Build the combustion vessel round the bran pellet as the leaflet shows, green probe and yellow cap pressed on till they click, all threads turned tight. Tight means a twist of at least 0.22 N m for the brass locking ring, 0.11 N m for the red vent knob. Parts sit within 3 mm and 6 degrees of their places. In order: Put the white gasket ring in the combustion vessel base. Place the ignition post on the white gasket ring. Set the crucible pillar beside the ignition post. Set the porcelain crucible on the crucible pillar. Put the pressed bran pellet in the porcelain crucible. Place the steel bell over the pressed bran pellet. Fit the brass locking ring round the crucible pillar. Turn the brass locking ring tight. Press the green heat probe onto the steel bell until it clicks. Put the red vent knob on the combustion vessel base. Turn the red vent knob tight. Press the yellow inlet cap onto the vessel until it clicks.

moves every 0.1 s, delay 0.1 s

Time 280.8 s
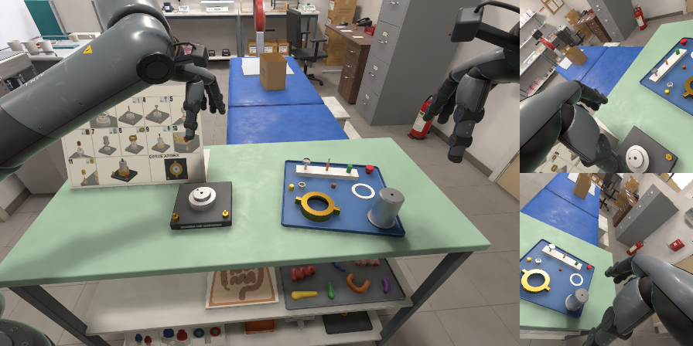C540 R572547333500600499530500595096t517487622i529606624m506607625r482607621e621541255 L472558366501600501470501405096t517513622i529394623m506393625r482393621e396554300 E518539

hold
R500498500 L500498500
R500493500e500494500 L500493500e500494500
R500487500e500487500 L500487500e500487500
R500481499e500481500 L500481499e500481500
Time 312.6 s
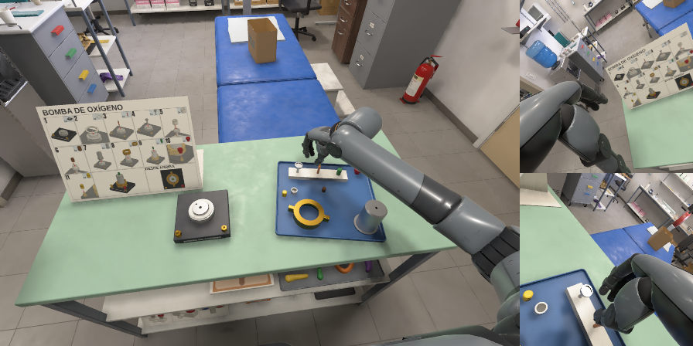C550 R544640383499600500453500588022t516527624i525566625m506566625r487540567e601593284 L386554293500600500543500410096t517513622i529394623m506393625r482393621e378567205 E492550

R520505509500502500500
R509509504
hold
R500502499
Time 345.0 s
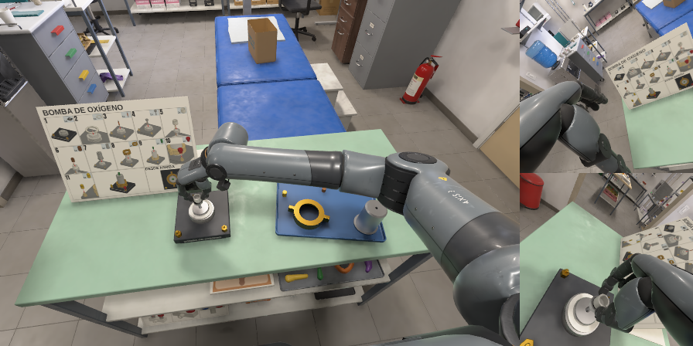C550 R457641346499600500400499506006t517531623i525563624m506544567r487541560e564581313 L386554293500600500543500410096t517513622i529394623m506393625r482393621e378567204 E492550

R500504500
hold
hold
Rt501504499i500496499
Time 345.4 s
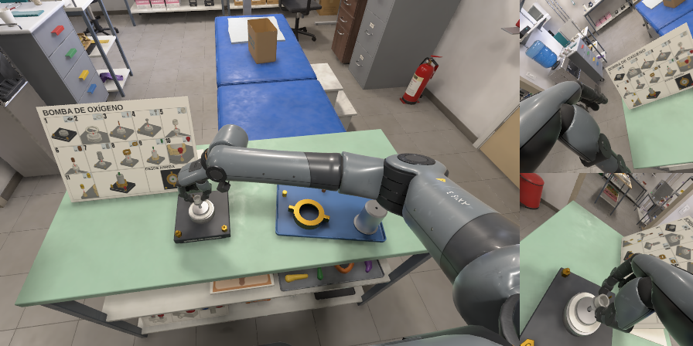C550 R457642346499600500400499506006t517531623i525563624m506544567r487541560e563581313 L386554293500600500543500410096t517513622i529394623m506393625r482393621e378567205 E492550

Rt500501500i500499500
Rt500499500i500501500
Rt500499500i500501500
Rt500498500i500502500
Rt500497500i500503500
Rt500496500i500504500
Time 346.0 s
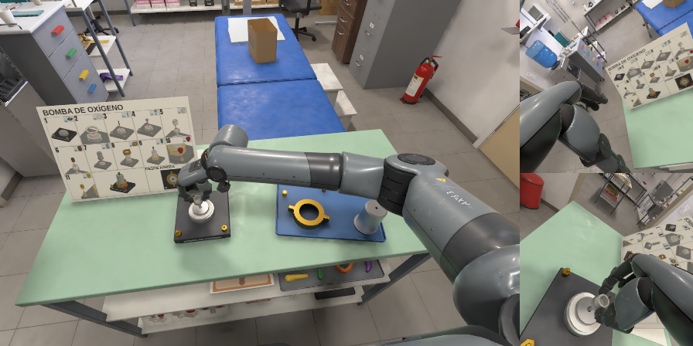C550 R457643346499600500400499506008t516529623i525564625m506544567r487541560e563581313 L386554293500600500543500410096t517513622i529394623m506393625r482393621e379567205 E492550

hold
Rt500497500m500500503r500499502
Rm500500505r500499504
Ri500501500m500500506r500499505
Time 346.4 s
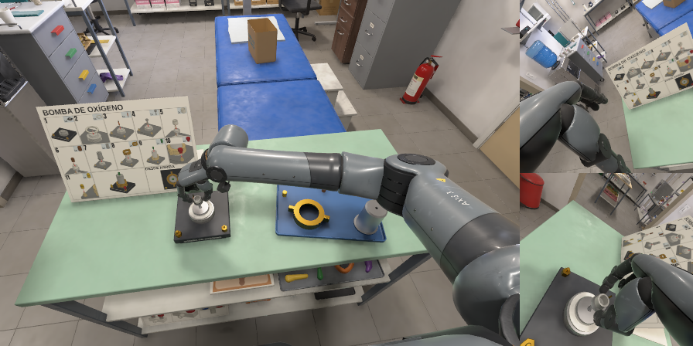C550 R457643346499600500400499506014t516526623i525568625m506544567r487541560e563581312 L386554293500600500543500410096t517513622i529394623m506393625r482393621e379567204 E492550

Rt500499500m500500505r500500504
Rr500500503
hold
hold
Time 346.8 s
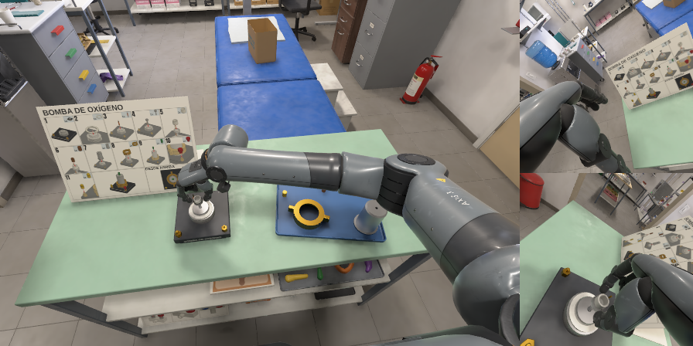C550 R457643346499600500400499506016t516524623i526569625m506544574r487540566e563581312 L386554293500600500543500410096t517513622i529394623m506393625r482393621e379567204 E492550

R500489500
R502478500t501500500i500499500
R513476503500502500500t501503500i500497500
R526481507499504500500t500500501i500499500e525488500
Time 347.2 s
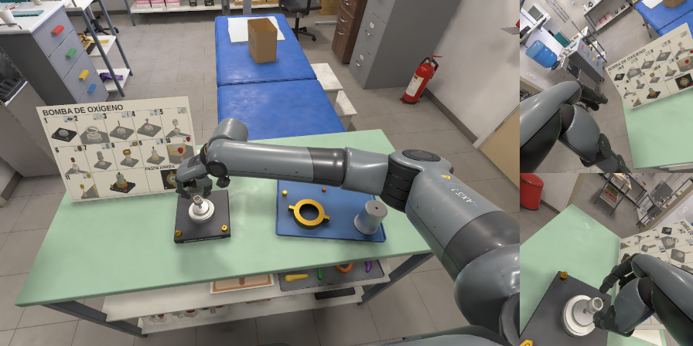C550 R458637346499600500400499506016t517524623i525569625m506544574r487540566e565580313 L386554293500600500543500410096t517513622i529394623m506393625r482393621e379567204 E492550

R539492510499508500500t500504500i500497500
R547502513500511500500t500499500i500501500
R551509513500512500500
R551510513500511499500
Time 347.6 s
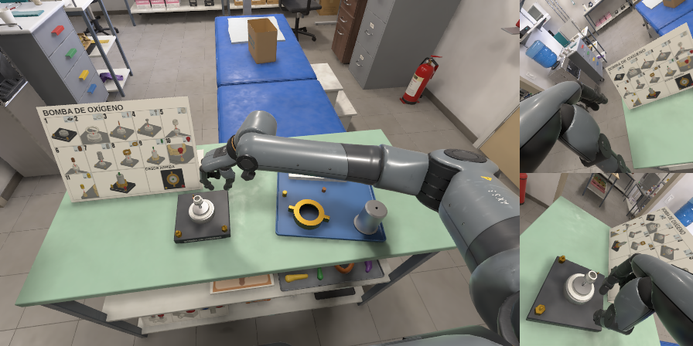C550 R475635351498600500402498520013t517526623i525567625m506544574r487540566e578577311 L386554293500600500543500410096t517513622i529394623m506393625r482393621e378567204 E492550

R550511513499511499500
R549510514499511500500
R550510513500511500500
R550510513500511499500e527491483
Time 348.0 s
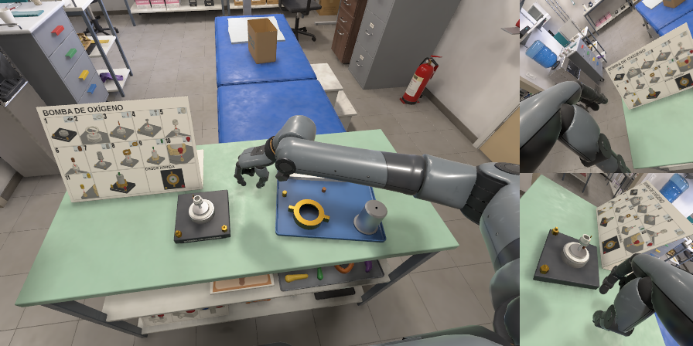C550 R497639357499600499407499536015t517525623i525568625m506544574r487540566e593577303 L386554293500600500543500410096t517513622i529394623m506393625r482393621e379567204 E492550

R550510513500510499500
R550510513500510499500
R550510513500511500500
R550510514500511500500
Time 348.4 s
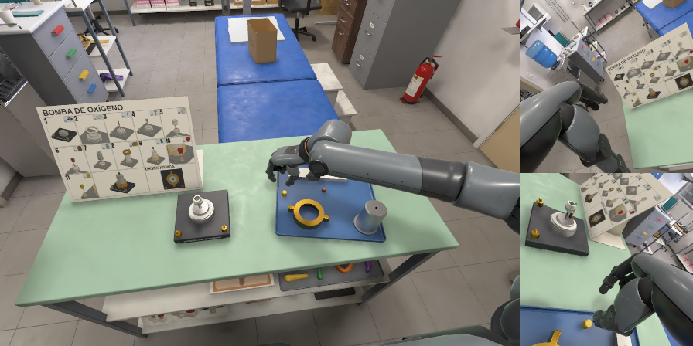C550 R519643363499600500414500550015t517525623i525568625m506544574r487540566e604573295 L386554293500600500543500410096t517513622i529394623m506393625r482393621e378567204 E492550

R550511514500511499500
R550510514500511499500
R548510513500511500500
R546510512500511500500
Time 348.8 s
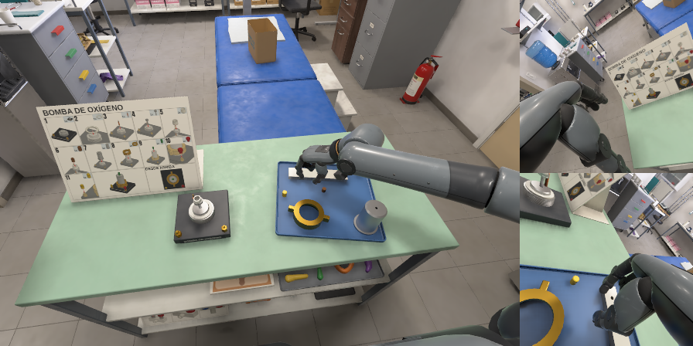C550 R541648369500600500423500564015t517525623i525568625m506544574r487540566e611570289 L386554293500600500543500410096t517513622i529394623m506393625r482393621e378567204 E492550

R539510510500509499500
R531510508500507499500e503496498
R518511505
R508511503
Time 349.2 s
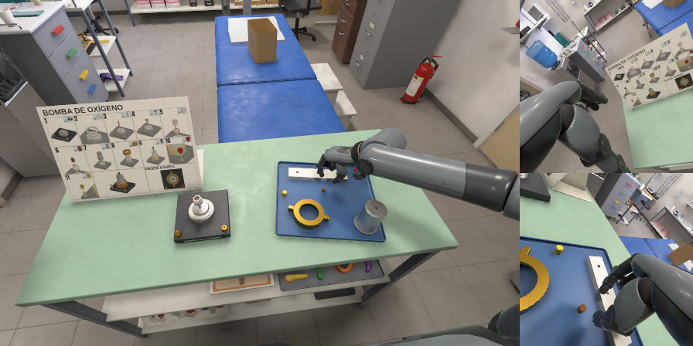C550 R557652374500600499432500573015t517525623i525568625m506544574r487540566e614568286 L386554293500600500543500410096t517513622i529394623m506393625r482393621e378567205 E492550

R502507500
hold
hold
R500500500
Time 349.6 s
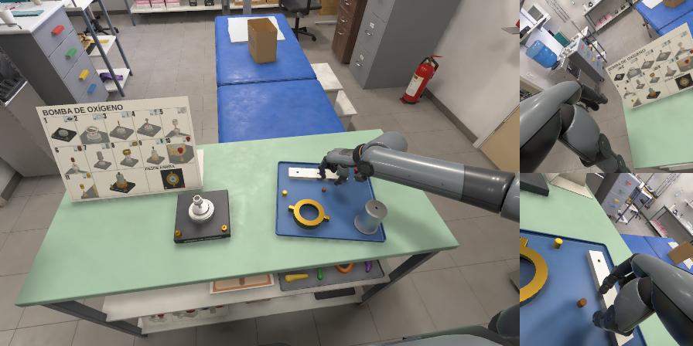C550 R558655374500600500432501573015t517525623i525568625m506544574r487540566e614569286 L386554293500600500543500410096t517513622i529394623m506393625r482393621e378567204 E492550

R499502500
R495507496
R491513492
R492515492
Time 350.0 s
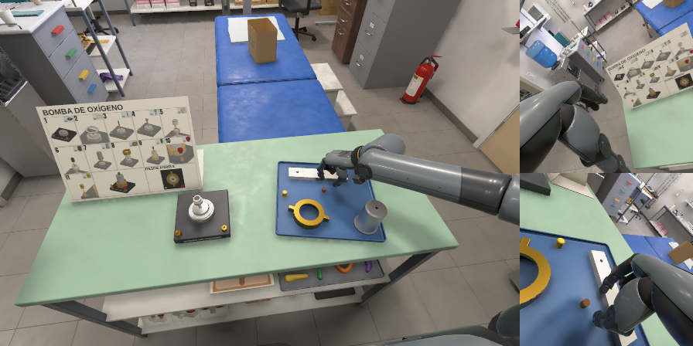C550 R556657372500600499432501573015t517525623i525568625m506544574r487540566e613570286 L386554293500600500543500410096t517513622i529394623m506393625r482393621e378567204 E492550

R495514495
R498512497
R499510499
R500506500
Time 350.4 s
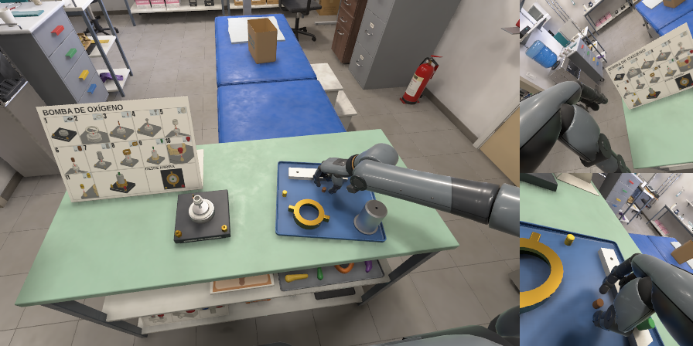C550 R554662371500600500432501573015t517525623i525568625m506544574r487540566e612574285 L386554293500600500543500410096t517513622i529394623m506393625r482393621e378567205 E492550

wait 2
Rt500503500i500498500
Rt500505500i500496500
hold
Rt500504500i500496500
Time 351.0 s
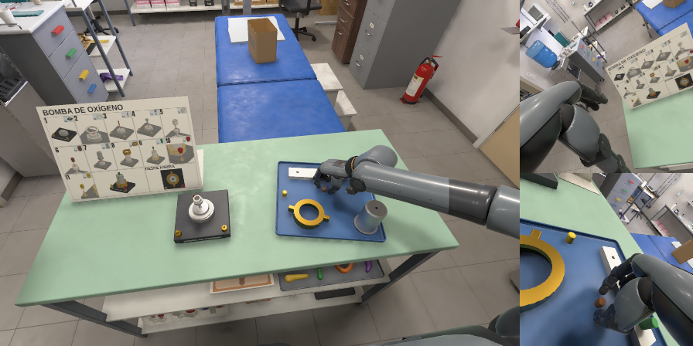C550 R554663371500600500432500573011t517528623i525566625m506544574r487540566e612575285 L386554293500600500543500410096t517513622i529394623m506393625r482393621e378567205 E492550

Rt500503500i500496500
Rt500503500i500496500
Rt500504500i500496500
Rt500504500i500496500
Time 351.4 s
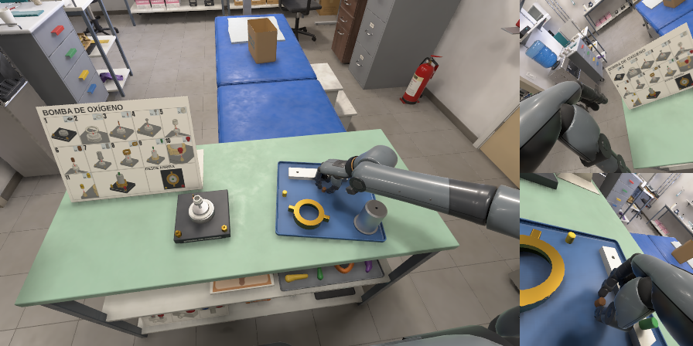C550 R554663371500600500432501573004t517532623i525561625m506544574r487540566e612575285 L386554293500600500543500410096t517513622i529394623m506393625r482393621e378567205 E492550

Rt500504500i500496500
Rt500501500i500499500
Rt501504498i500495498m500500499r500500498
Rm500500497r500500497
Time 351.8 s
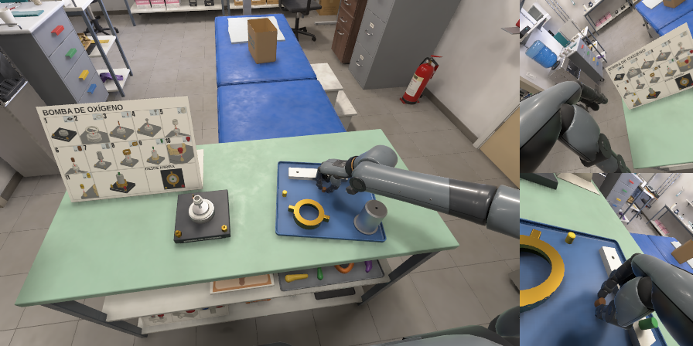C550 R554663371500600500432500573002t517533624i525559625m506544574r487540566e612575285 L386554293500600500543500410096t517513622i529394623m506393625r482393621e378567205 E492550

Rt501506498i500494498
Rm500500497r500500497
Rm500500497r500500497
Rm500500497
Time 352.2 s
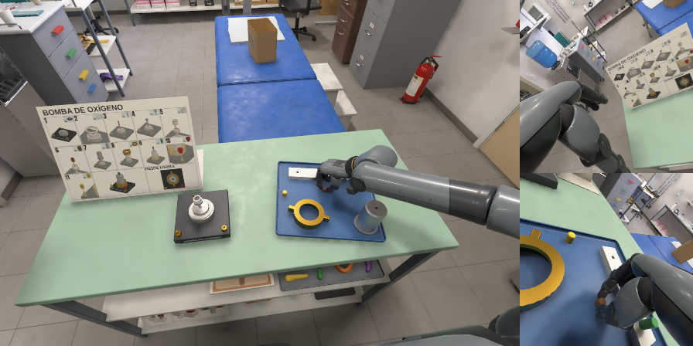C550 R554663371500600500432501573000t517534623i525558625m506544571r487540563e612575285 L386554293500600500543500410096t517513622i529394623m506393625r482393621e378567204 E492550

hold
R499498500t501505499m500500498r500501498
R495489499
R489479497501499500500
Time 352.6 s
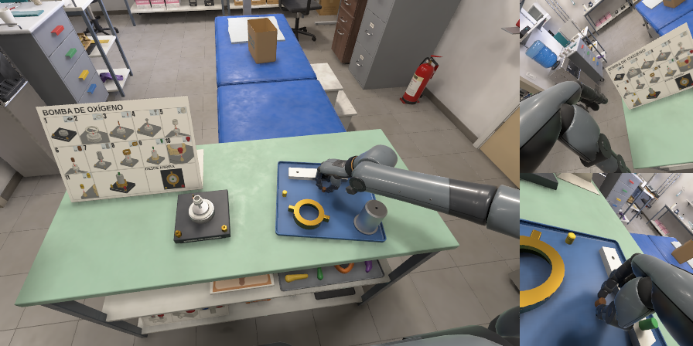C550 R554663370500600499432501573000t516534623i525558625m506544568r487541560e612574285 L386554293500600500543500410096t517513622i529394623m506393625r482393621e378567204 E492550

R474479493501495501500
R460482490500490501500
R452485489500488500500
R449487488500488500500
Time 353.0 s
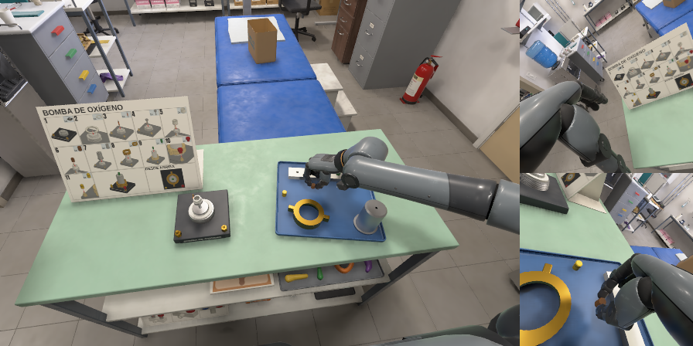C550 R541654367499600500425499566000t516534623i524558625m506544567r487541559e612573286 L386554293500600500543500410096t517513622i529394623m506393625r482393621e378567205 E492550

R449487488499488501500
R450486488499488501500
R450487487500489501500
R449487487500489501500e480504518
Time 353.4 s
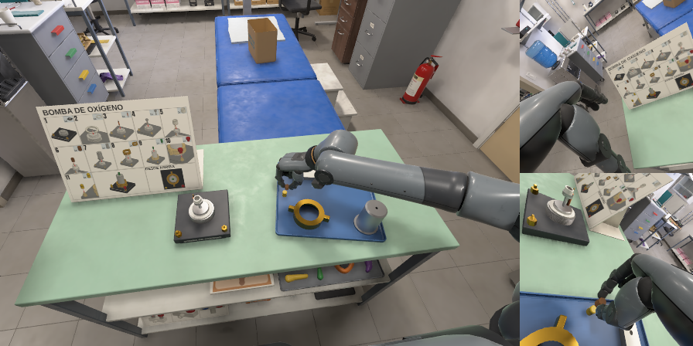C550 R519648362499600500414499552000t516534623i525558625m506544567r487541559e606575292 L386554293500600500543500410096t517513622i529394623m506393625r482393621e378567204 E492550

R449486488500489501500
R450486488500489501500
R450487487500489501500
R450487488500488500500
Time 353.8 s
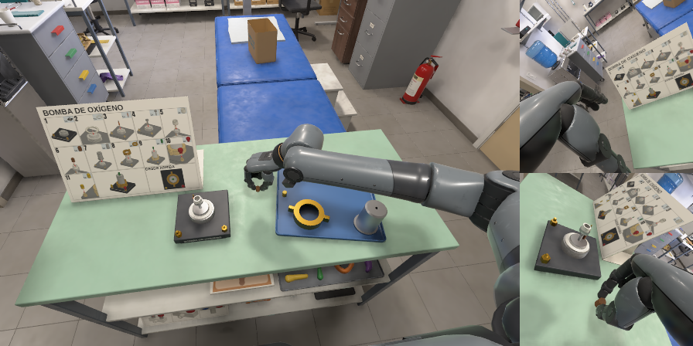C550 R497643356497600500407498537000t516534623i525558625m506544567r487541559e596578300 L386554293500600500543500410096t517513622i529394623m506393625r482393621e379567204 E492550

R450487488500488500500
R450486488500489501500
R450486488500489501500
R452488488500488501500
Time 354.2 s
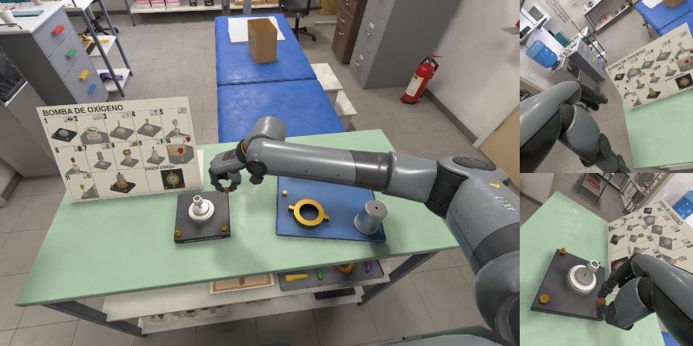C550 R475637351497600499402497520000t516534623i525558625m506544567r487541559e582579308 L386554293500600500543500410096t517513622i529394623m506393625r482393621e379567204 E492550

R459491490500490501500e467495513
R468495492500493501500
R481501495501496501500
R491507498
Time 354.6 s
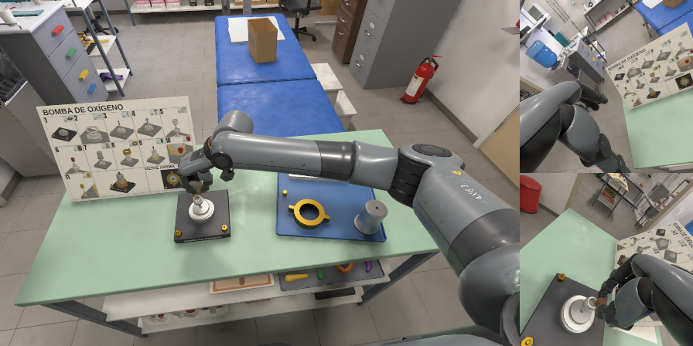C550 R458634347497600498400497506000t516534623i525558625m506544567r487541559e568577314 L386554293500600500543500410096t517513622i529394623m506393625r482393621e379567205 E492550

R498506500
hold
hold
R500500499
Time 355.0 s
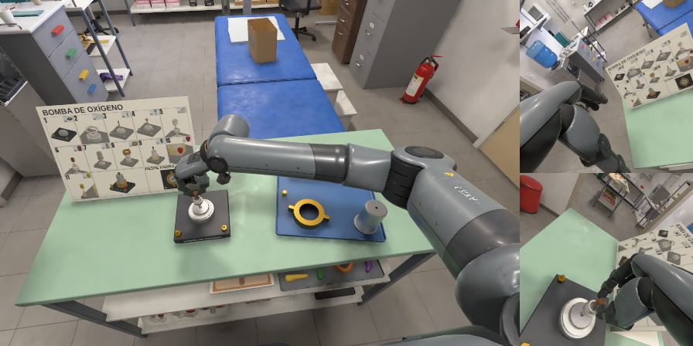C550 R457636346496600499400496506000t516534623i525558625m506544567r487541559e565578314 L386554293500600500543500410096t517513622i529394623m506393625r482393621e378566205 E492550

R500501499
R500503499
R500505500500500499500
R500505500
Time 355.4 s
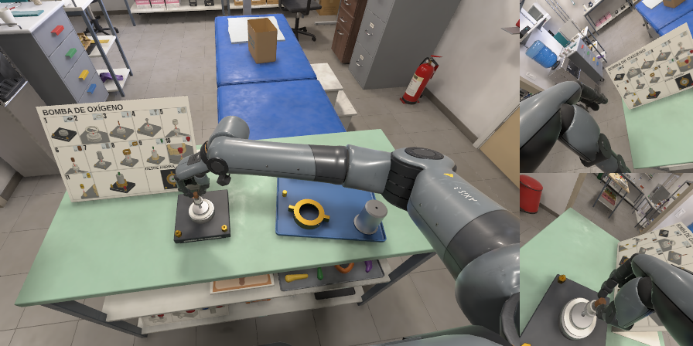C550 R457637346496600499400496506000t516534623i525558625m506544567r487541559e565579314 L386554293500600500543500410096t517513622i529394623m506393625r482393621e378566205 E492550

R500503500
R501503500
R501503500
R500503500
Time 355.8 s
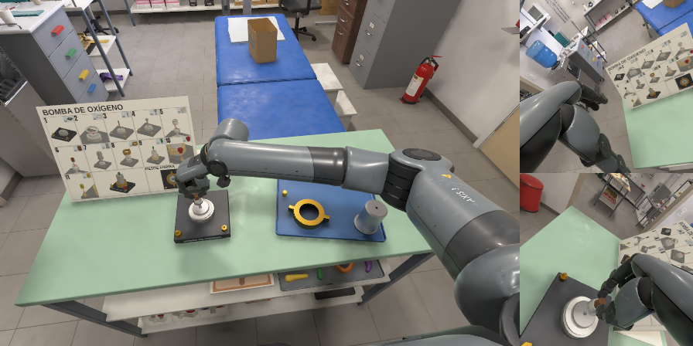C550 R457638346497600499400497506000t516534623i524558625m506544567r487541559e565579313 L386554293500600500543500410096t517513622i529394623m506393625r482393621e379566205 E492550

R500503500t502505499
hold
hold
hold
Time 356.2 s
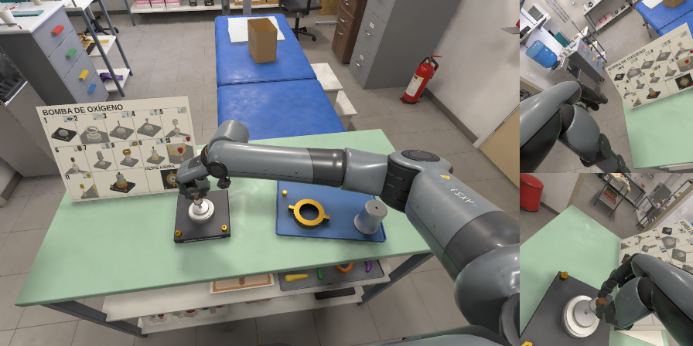C550 R457639346497600499400497506000t517534623i525558625m506544567r487541559e564580313 L386554293500600500543500410096t517513622i529394623m506393625r482393621e378566205 E492550

Rt501502499i500497499
Rt499500500i500499500
Rt500499500i500501500
Rt500499500i500502500
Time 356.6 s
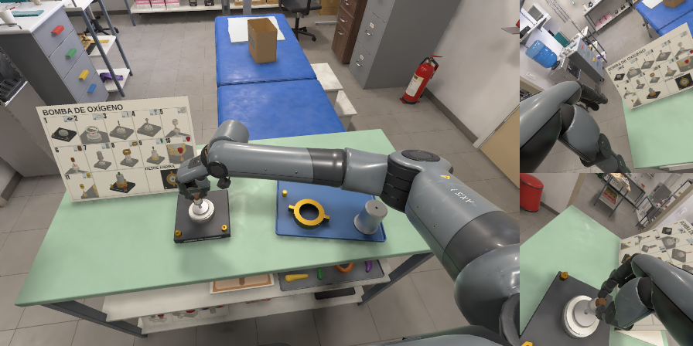C550 R457639346497600499400497506002t516533623i525559625m506544567r487541559e564580313 L386554293500600500543500410096t517513622i529394623m506393625r482393621e378567205 E492550

Rt500498500i500503500
Rt500497500i500503500
Rt500495500i500505500m500500503r500499503
Rm500500505r500499505
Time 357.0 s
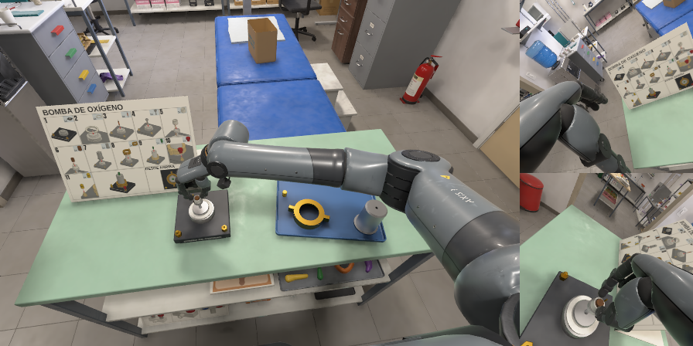C550 R457639346497600499400497506006t516531623i525562625m506544567r487541559e564580313 L386554293500600500543500410096t517513622i529394623m506393625r482393621e378567205 E492550

R500500500m500500506r500499505
Rt501499500r500500504
Rm500500503
Rr500500502
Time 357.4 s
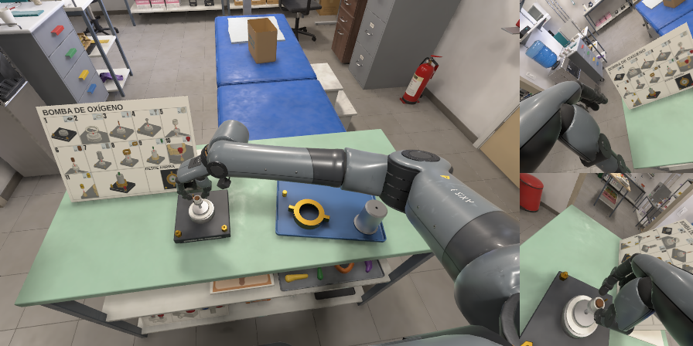C550 R457639346497600499400497506010t517528623i525565625m506544574r487540566e564580313 L386554293500600500543500410096t517513622i529394623m506393625r482393621e378566205 E492550

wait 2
R500494500
R500488500
R500490500
hold
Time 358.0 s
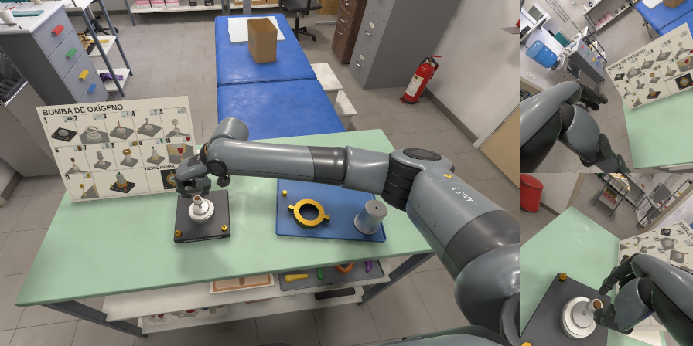C550 R457637346497600499400497506011t517528623i525565625m506544575r487540567e565579313 L386554293500600500543500410096t517513622i529394623m506393625r482393621e378566205 E492550

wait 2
Rt500498501i500502501m500500501
Rt499490502i501512502m500501511
Rt499476502i502525502m500514533
Rt500467499i503534499m500544546
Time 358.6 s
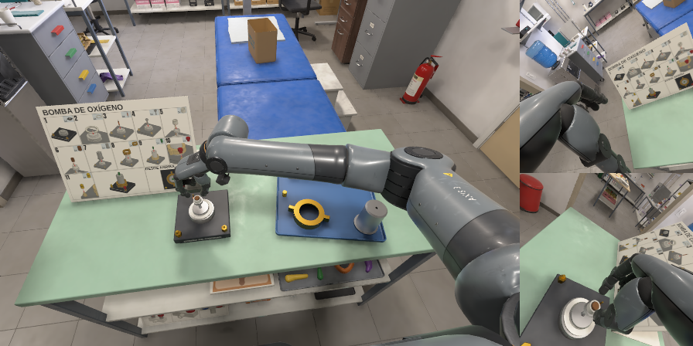C550 R457636346497600499400497506015t517525624i525569626m506544578r487540567e565579314 L386554293500600500543500410096t517513622i529394623m506393625r482393621e378566205 E492550

Rt501470496i503526497m500558536
Ri502516496m500543515
Rm500524501
Rm500510499
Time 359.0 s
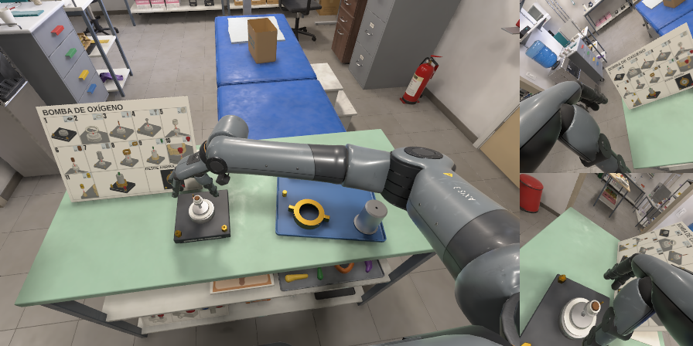C550 R457636346497600499400497506092t517490623i529601625m506597625r487540567e565579314 L386554293500600500543500410096t517513622i529394623m506393625r482393621e378566205 E492550

hold
Rm500503500
hold
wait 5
R511493499500501500500t500511502i500496501m500495500
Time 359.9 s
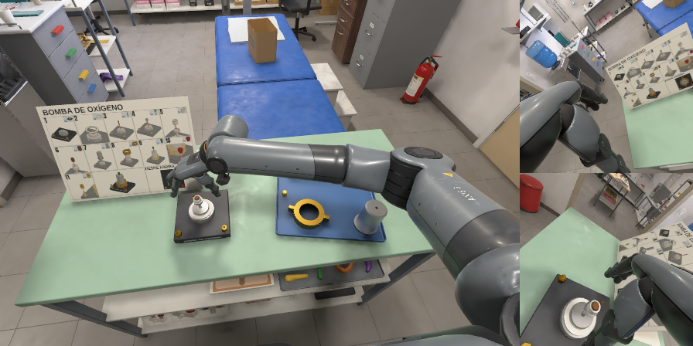C550 R457636346497600499400497506096t517487622i529604624m506607624r487540567e565579314 L386554293500600500543500410096t517513622i529394623m506393625r482393621e378566205 E492550

R523488499500502500500i499490501m500490500
R538490499500506500500t500510502i500499500m500498500
R548495498500510500500t500517502i500496501m500494501r500500498
R553498498500511500500t500501500i500501499m500496500r500501500
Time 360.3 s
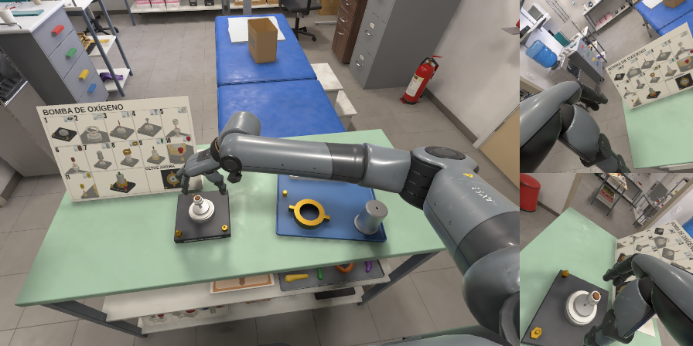C550 R466632346497600500401497510084t517498623i528597626m506600624r487540567e575577312 L386554293500600500543500410096t517513622i529394623m506393625r482393621e379567204 E492550

R552499498499511499500i500497500r500500501
R551500498499510499500i500500499m500497500r500500501e543488478
R551500498500509499500t500499500i500501500m500499500
R552500498500509499500t500499500i500498499m500499500
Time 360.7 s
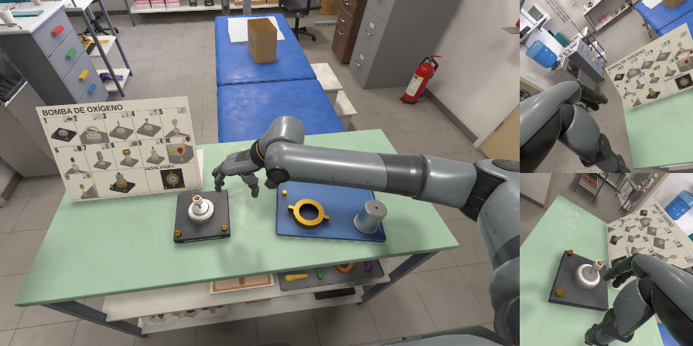C550 R489632345497600500404497527080t517500624i528596625m506596625r487540567e595575303 L386554293500600500543500410096t517513622i529394623m506393625r482393621e378567205 E492550

R553500498499510499500
R552500497499510499500
R552500498500510499500
R552500498500510499500
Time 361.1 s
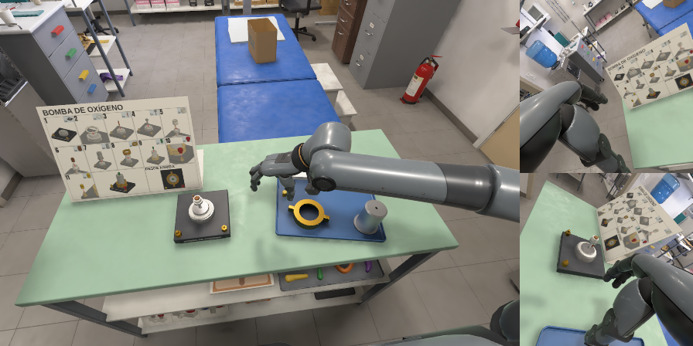C550 R512632344498600500409498541079t517499624i528594624m506595625r487540567e611568290 L386554293500600500543500410096t517513622i529394623m506393625r482393621e378567205 E492550

R551500498499509500500
R551499498499509500500
R552499498500510499500
R552500498500510499500
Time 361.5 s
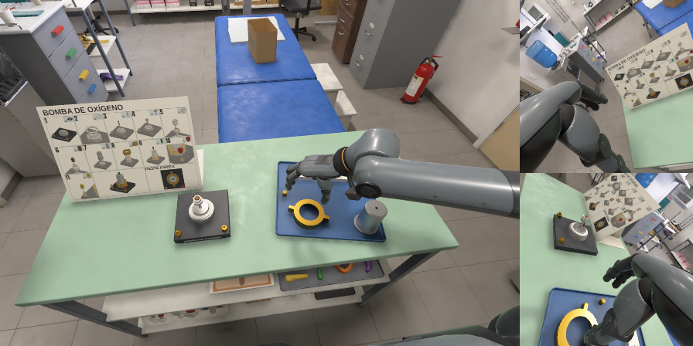C550 R535631344498600500416498554079t517499624i528594624m506595625r487540567e621555277 L386554293500600500543500410096t517513622i529394623m506393625r482393621e378567205 E492550

R552500498500509499500
R552500498499509499500
R551500498499510500500
R551500498500511499500
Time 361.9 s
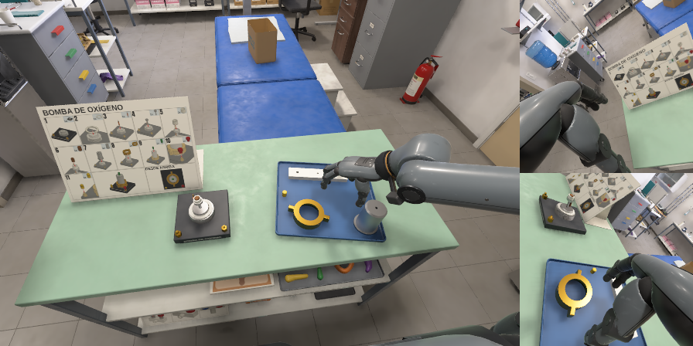C550 R558631343499600500424499565079t517499624i528594624m506595625r487540567e625540266 L386554293500600500543500410096t517513622i529394623m506393625r482393621e378567205 E492550

R549500498500510499500
R542502498499508500500
R533504499500506500500
R520507500500503499500
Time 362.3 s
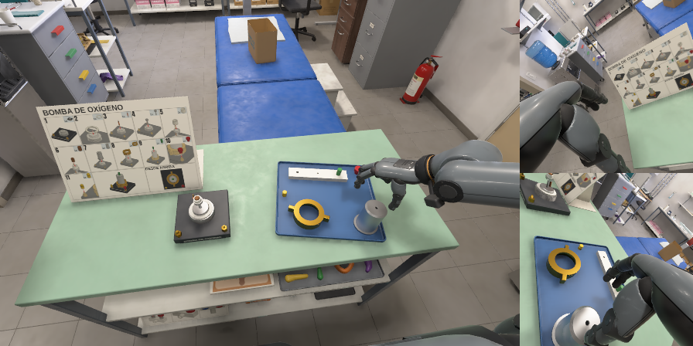C550 R578632342499600500435499576079t517499624i528594624m506595625r487540567e623529260 L386554293500600500543500410096t517513622i529394623m506393625r482393621e378567205 E492550

R509510500
R503507500
hold
hold
